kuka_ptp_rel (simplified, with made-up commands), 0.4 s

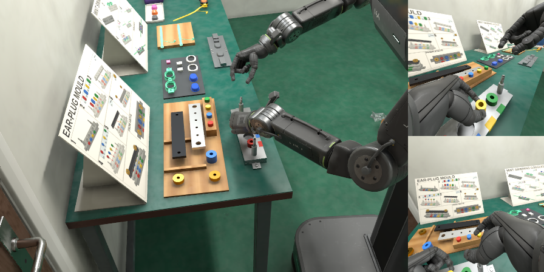R joints -22 49 -11 124 17 -32 85, 422 -222 152, 30 65 -70, 91 -42 0, 20, tips 13 16 105, 12 62 105, 6 37 63, -9 34 55, -18 33 50. L joints 17 8 -55 81 30 -33 40, 416 -142 46, -21 -62 -76, -95 32 0, 9, tips 13 -24 104, 13 -52 105, 5 -38 53, -9 -35 47, -18 -35 43. Torso joints 852. Base. Camera 494 777 812, 4 -75 -66, -100 1 -7

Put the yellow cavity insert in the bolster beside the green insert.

R: GRIP(20.7)
L: PTP_REL {A1 0.03, A2 -0.46, A3 -0.33, A4 -2.32, A5 0.50, A6 1.86, A7 -0.77}
L: GRIP(0.0)
